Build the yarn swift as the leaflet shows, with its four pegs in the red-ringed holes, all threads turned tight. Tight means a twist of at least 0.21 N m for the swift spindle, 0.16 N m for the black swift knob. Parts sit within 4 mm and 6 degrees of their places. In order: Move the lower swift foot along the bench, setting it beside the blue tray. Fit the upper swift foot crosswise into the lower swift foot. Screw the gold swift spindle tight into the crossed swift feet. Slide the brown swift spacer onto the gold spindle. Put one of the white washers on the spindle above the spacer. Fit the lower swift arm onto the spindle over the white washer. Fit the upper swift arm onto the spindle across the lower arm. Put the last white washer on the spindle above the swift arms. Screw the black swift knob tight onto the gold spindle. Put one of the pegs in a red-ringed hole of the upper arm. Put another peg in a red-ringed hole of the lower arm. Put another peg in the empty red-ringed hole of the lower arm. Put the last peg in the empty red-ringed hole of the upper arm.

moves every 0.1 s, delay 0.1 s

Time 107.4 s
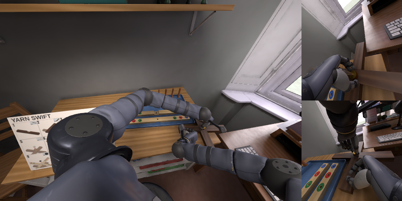C544 R560657338499560580600498502000t518535623i517556624m506544573r490541565l479539558e584583260 L590655341500600500425500433034t515478624i524429625m506429625r490459566l478460559e492591345 E546544

L501502502500450501500
L501501502500450501500
L500502501500450501500e540507469
L500502501500450501500t500495500i500504500m500504500
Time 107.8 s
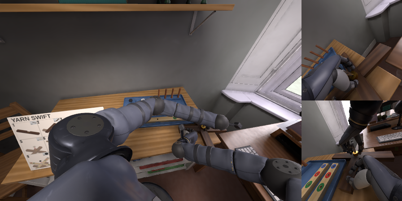C544 R560657338499560580600499502000t518535623i517556624m506544573r490541565l479539558e584583260 L590654342501600500490500401034t515478624i524429625m506429625r490460566l479461560e506596336 E546544

L501501501500450501500i500509500
L500502500499455501500i500504500e539491466
L500502500500475501500t500496500i500504500m500504500
L500502501500498501500t500496500i500499500e502494500
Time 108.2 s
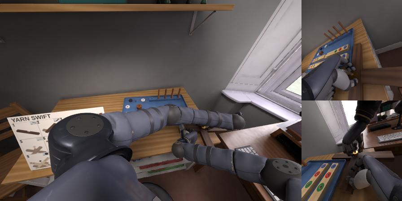C544 R560657338499560580600499502000t518534623i517556624m506544573r490541565l479539558e584584261 L590654342500600500554500416025t515473624i524434625m506432625r490460566l479461560e522596321 E546544

L500502502500523500500t500496500m500499500e482500521
L500502502499541500500t500494498i499504499m500502499
L500502502499549500500t501484495i499509498m500508497r500500497l500500498
L500502502500551500500t501475491i498513496m500513495
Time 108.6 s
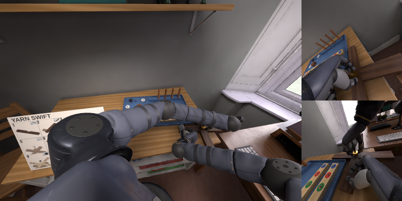C544 R560657338499560580600499502000t519534623i517556624m506544573r490541565l479539558e584583260 L590655341500600500517500402022t516471624i524435625m506433625r490460566l479461560e517595327 E546544

L500502502500551500500t501473490i498513496m499513495r500500497l501500497
L500501502500550500500t501472489i498513496m499514495r500500497
L500501503499550500500t501473490i498512496r500500497l501499497
L500502503499550500500t500474490m500513495r500500497e468485521
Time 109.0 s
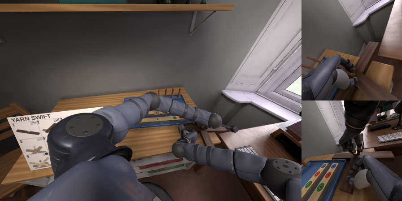C544 R560657338499560580600499502000t519534623i517556624m506544573r490541565l479539558e584583261 L590655341500600500446500416019t517470624i523437625m505435625r490460562l479461556e501594340 E546544

L500502503500549500500t500476491i499510497m500511496r500500497l500500498
L500502503500546500500t499478492i499509497m500510496r500499497l500500498
L501502504499540500500t499479493l500500498
L501501504499535499500t498481493i499508497m501509496r500499498l500499498
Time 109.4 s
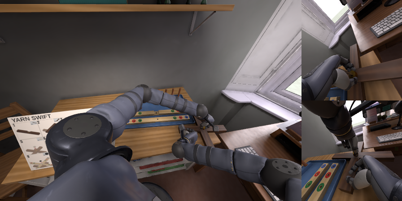C544 R560657338499560580600498502000t519535623i517556624m506544573r490541565l479539558e584584261 L590655341499600500405499470019t517470624i524437625m505435625r491460558l479460553e490588347 E546544

L501501504499532499500t498481494i499507498m501509497
L502501504500531500500r499499499l500499499
L502501504500531500500l500499499
L503501504499532499500r499499499
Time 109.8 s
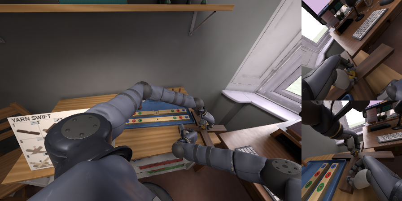C544 R560657338499560580600498502000t518535623i517556624m506544573r490541565l479539558e584584261 L589655341499600501401499517020t516471624i524437625m507435625r490459557l479459552e490584349 E546544

L503501504499535499500
L503501504500540499500
L503501503500537499500t497481494m499508497r500499499
L503501502499522499500
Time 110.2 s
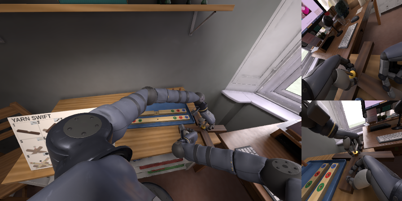C544 R561657338499560580600498502000t518535623i517556624m506544573r490541565l479539558e584584260 L589655341500600501424499565020t517471624i524437625m507435625r490458556l478458551e497589344 E546544

hold
Lt497482494i499506498r500499500
hold
Lt498489497i499504499m500505498
L504501502500498500500t500498500i500501500m500501500r500501500
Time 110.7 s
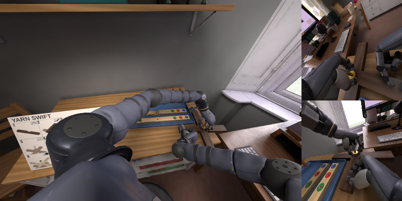C544 R560657338499560580600498502000t518535623i517556624m506544573r490541565l479539558e584584260 L589655341500600500432500574020t516471624i524438625m506435625r490457556l478458551e502589342 E546544

L504501502500496500500t500501500i500499500m500499500
L504501503500495500500t500502500i500497500m500497500
L503501503500490500500t499502500i500496500m500496500
L502502503500476500500t499504499i500494500m500494500r500500501l500501501
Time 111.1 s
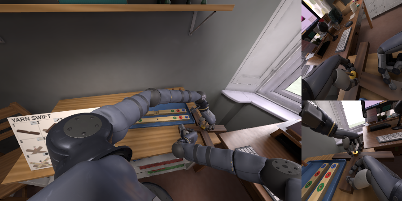C544 R560657338499560580600498502000t519534623i517556624m506544573r490541565l479539558e584584260 L590655341500600500428500569025t517475625i524435625m506433625r490458556l478458551e501589342 E546544

L501502502500465500500t498504499i500494500m500497500r500502503l501502503
L500501501500463499500r500501506l500502505
L500500501499466499500t499501500r500501504l500501503
L501501501499469500500r500500503l500500502
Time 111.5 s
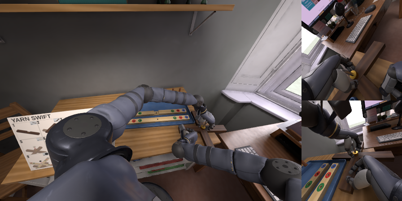C544 R560657338499560580600498502001t519534623i517556624m506544573r490541565l479539558e584584260 L590655342500600501404500528035t515479624i524429625m506429625r490459560l478461555e492587347 E546544

L501502501499469501500r500500502l501500502
L501502501499468500500r500500502
L501502501500468500500r500500502
L501501502500463500500r500500502l500500502
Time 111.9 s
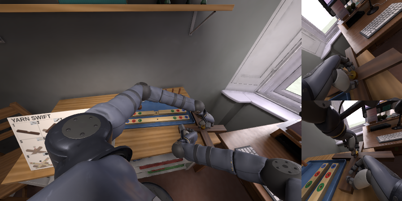C544 R560657338499560580600499502001t518534623i517556624m506544573r490541565l479539558e584584260 L589655341500600500402500483034t515478624i524429625m506429625r490459563l479461557e489585349 E546544

L502501502500456500500r500500502
L501501502500451500500r500500502l500500502
L501501502500450500500e529512483
L501501502500450500500
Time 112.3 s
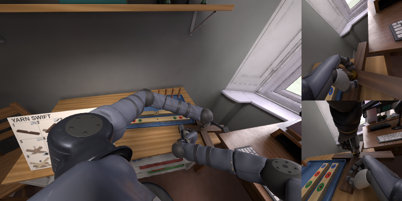C544 R560657338499560580600499502001t519534623i517556624m506544573r490541565l479539558e584584260 L590655341500600499432500426034t515478624i524429625m506429625r490460565l478461559e494592344 E546544

L502502502501450501500
L501503501500450501500
L500502501500450501500e540505468
L500502501500450501500t500491500i500508500m500504500
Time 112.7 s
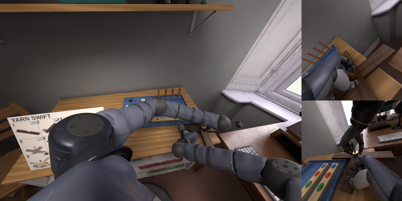C544 R560657338499560580600499502001t519534623i517556624m506544573r490541565l479539558e584583260 L590655342501600500499500400034t515478624i524429625m506429625r490459566l478461560e508596334 E546544

L501501501499451501500t500490500i500509500
L500502500499464501500t500496500i499504500m500504500e531490472
L500502501500486501500t500502500i499503500m500504500
L500502502500512501500t500495499i499504499m500503499
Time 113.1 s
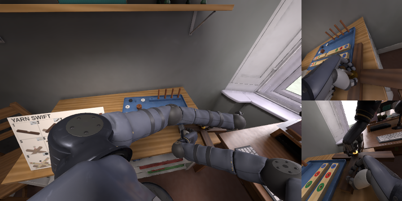C544 R560657338499560580600499502001t519534623i517556624m506544573r490541565l479539558e584584261 L590655342500600500555500417024t515472624i524434625m506432625r490459566l478461560e523595320 E546544

L500502502499534500500t501483495i499509497m500507497r500500497l501500498e474501529
L500502501499546500500
L500502501500550500500t502481494i499509497m500507497r500500497l501500497
L500501502500550500500t502479493i498510497m500508497r500500497l501500497
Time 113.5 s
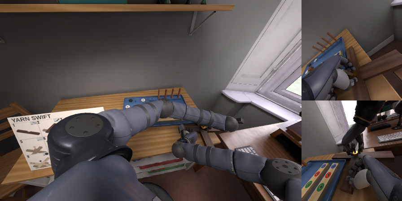C544 R560657338499560580600499502001t519534623i517556624m506544573r490541565l479539558e584584260 L590655341500600500508500400020t515471624i524436625m506434624r490460563l479461558e515595329 E546544

L500501502499550500500t502477492i498512497m500510497
L501501503499550500500t502474490i498513496m500511496r500500497l500500498
L501501503500551500500t502473489i498514495m500512495r500500497l500500498e466487523
L501501502500550499500t502473490i498513496m500511496l500500498
